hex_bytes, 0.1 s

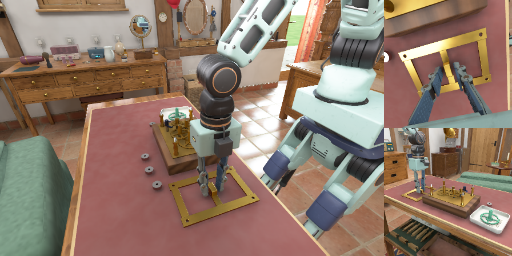R 47 386 361, 1 100 0, 94 0 35, 30. Base. Camera 428, -1 52 86, 100 1 0

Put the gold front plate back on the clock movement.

8008008008087F67F1C80800800800
